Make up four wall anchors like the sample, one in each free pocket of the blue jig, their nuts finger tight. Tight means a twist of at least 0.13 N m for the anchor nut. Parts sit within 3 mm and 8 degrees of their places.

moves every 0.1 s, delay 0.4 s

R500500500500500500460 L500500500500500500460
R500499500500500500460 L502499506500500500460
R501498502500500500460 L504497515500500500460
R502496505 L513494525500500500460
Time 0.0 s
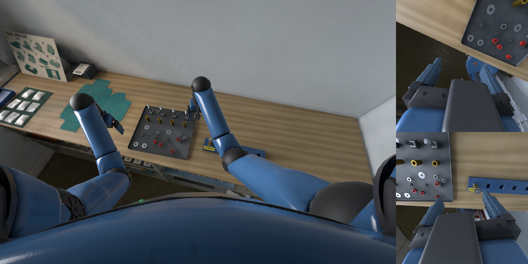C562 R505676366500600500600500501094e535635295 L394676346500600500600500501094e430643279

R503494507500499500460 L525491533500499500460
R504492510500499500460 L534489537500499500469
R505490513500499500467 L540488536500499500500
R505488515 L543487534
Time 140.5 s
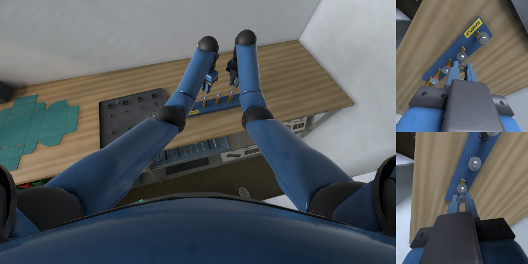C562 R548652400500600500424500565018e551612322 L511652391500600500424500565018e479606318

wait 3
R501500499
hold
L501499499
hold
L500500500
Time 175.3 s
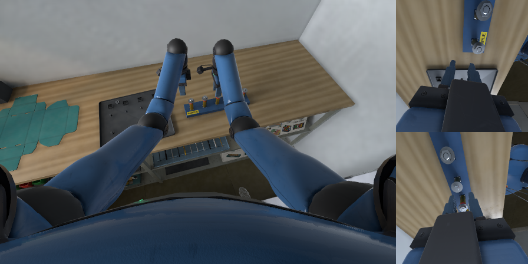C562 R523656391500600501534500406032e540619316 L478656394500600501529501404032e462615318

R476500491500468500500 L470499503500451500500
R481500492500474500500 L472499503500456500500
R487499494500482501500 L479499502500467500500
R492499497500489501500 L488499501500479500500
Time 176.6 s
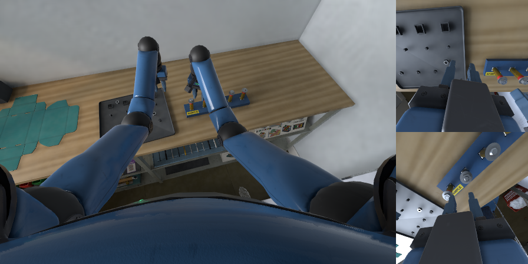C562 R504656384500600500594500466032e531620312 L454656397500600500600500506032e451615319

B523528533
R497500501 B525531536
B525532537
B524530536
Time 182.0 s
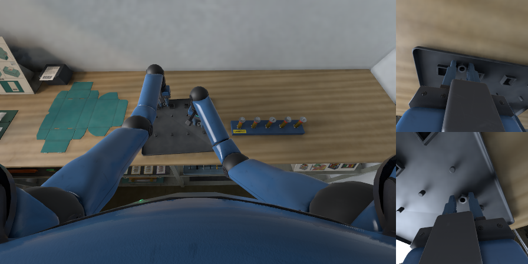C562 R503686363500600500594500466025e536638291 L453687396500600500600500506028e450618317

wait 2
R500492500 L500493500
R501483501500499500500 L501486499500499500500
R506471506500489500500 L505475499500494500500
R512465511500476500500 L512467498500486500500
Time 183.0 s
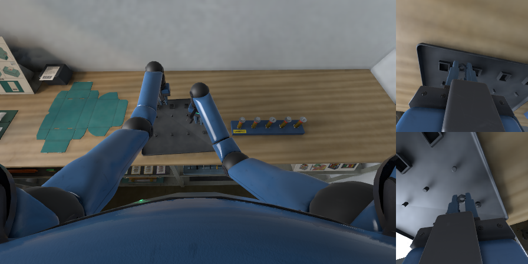C562 R504679364500600501596500472018e536637292 L454680396500600500599500510018e451619316

R526483525500447499500 L536482495500453500500
R526482525500446500500 L536482494500452500500
R526482525500446500500 L537482494500451499500
R526482526500446500500 L538481495500451499500
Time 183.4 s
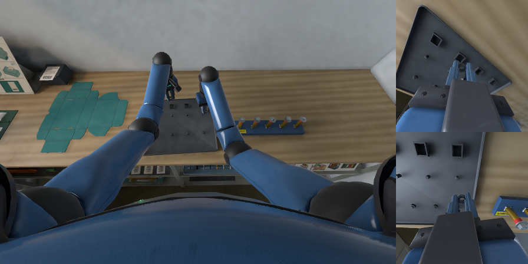C562 R515668375500600500589500547018e538631303 L468668394500600500574500567018e458618315

R526482526500445500500 L538482495500452500500
R526483526501445500500 L538482495500452500500
R525483525501447500500 L536483495500454500500
R524483523500450500500 L532484495500457500500
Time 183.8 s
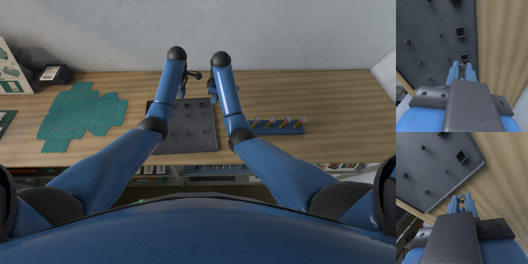C562 R527660386500600500526500597018e543623313 L485660392500600500510500600018e466616316

R518487518500461500500 L524488496500467500500
R512492512501475500500 L515492497500480500500
R505495506501487500500 L507496499500490499500
hold
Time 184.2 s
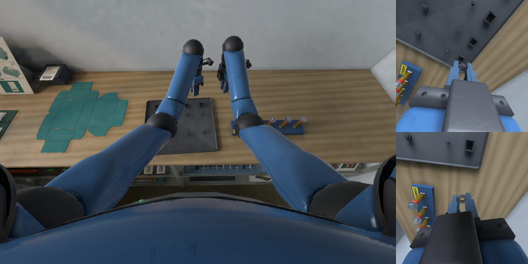C562 R538652397500600500447500585018e547613322 L501653390500600500442500582018e475611317

R500499500
hold
hold
B498496493
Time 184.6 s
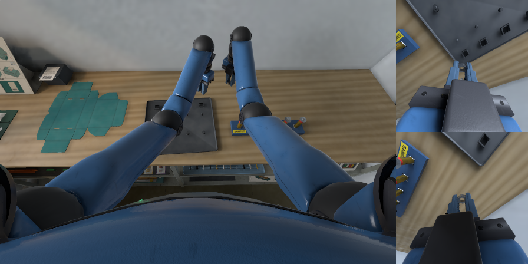C562 R542649402500600501422500563018e549609324 L507650389500600500422500563018e477610317

B494487479
L502499498500500501500 B489476464
R506499498500500501500 L506498497 B485468451
R507499497 B481462441
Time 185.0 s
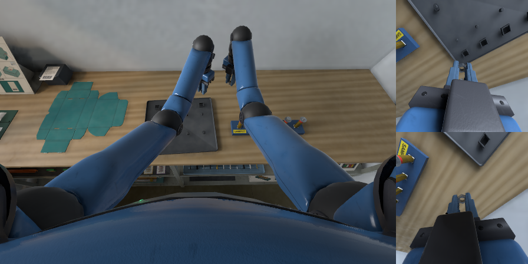C562 R543649402500600501422500563018e550609324 L507650389501600500422501563018e478610317

B479459436
B480460436
B482465442
B485471452
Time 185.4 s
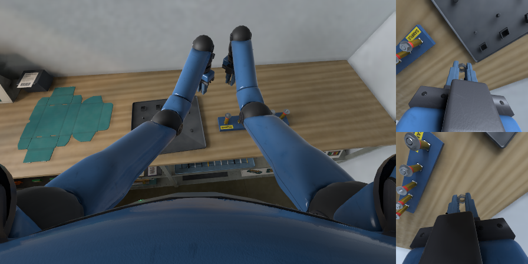C562 R543650402501600500422500563018e554609322 L507650388500600499422501563018e482609316

B490479466
B495489482
hold
hold
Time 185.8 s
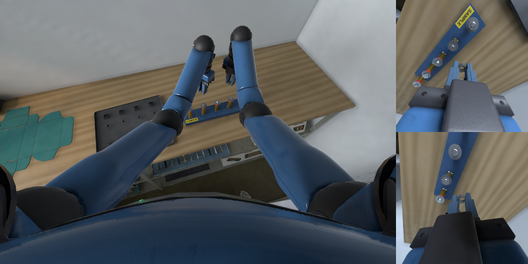C562 R542649402499600500423499563018e550609323 L506650389499600500422500563018e478609317

hold
hold
hold
hold
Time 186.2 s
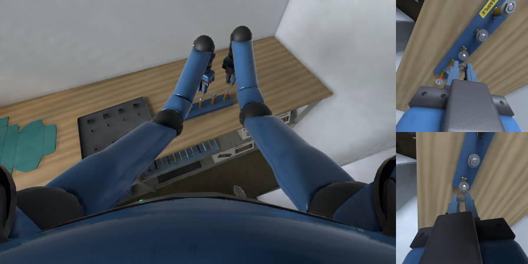C562 R542649402500600500422499563018e548609325 L507650389500600500422500563018e476610317

hold
hold
hold
R499502500 L499501500
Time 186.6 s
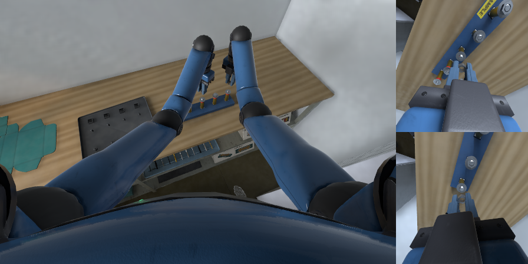C562 R542649402500600500422500563018e549609325 L507650389500600500422500563018e477610317

R500504500 L500503499
R500505500 L501504499
R499504500 L500504500
R499502500
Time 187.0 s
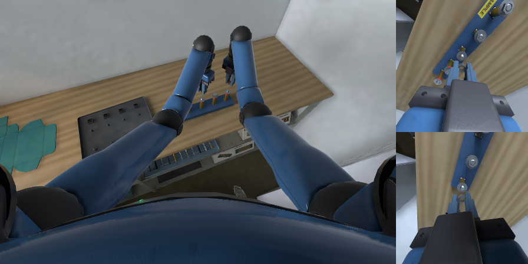C562 R543650402500600500422500563018e549609324 L507650389500600500422500563018e477610317

hold
hold
hold
hold
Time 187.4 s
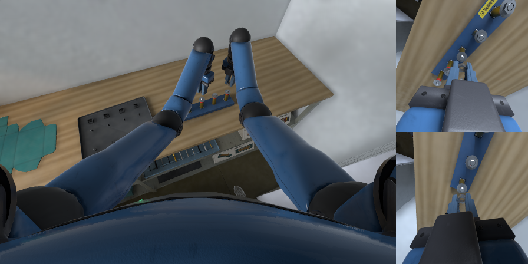C562 R542652402500600500422500563018e548609324 L507652389500600500422500563018e476610317

hold
L500500499
hold
hold
R500500499
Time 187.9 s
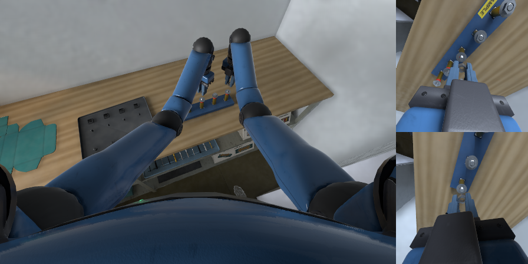C562 R542652402500600500422500563018e549609324 L507652389500600500422500563018e477610317

hold
hold
L501499500
R501500499
hold
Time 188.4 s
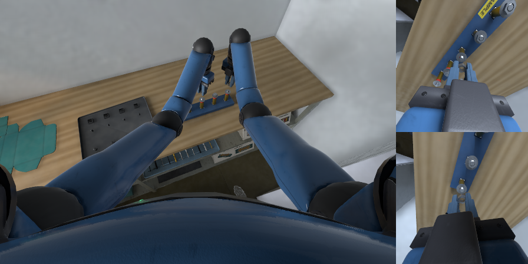C562 R542652402500600500422500563018e549610324 L507652389500600500422500563018e477610317

hold
hold
R500506500 L500507499
R500513500 L500514499
R500520500 L500520499
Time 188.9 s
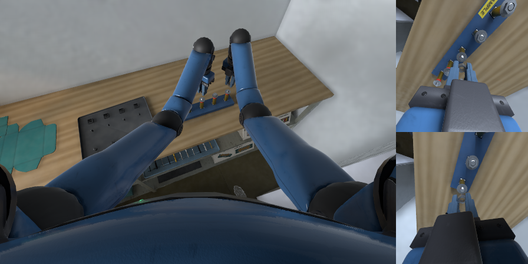C562 R543652402500600500422500563018e549610324 L507652389500600500422500563018e477610317

R500522500 L500522500
R500517500 L500518500
R500510500 L500510500
R500504500 L500504499
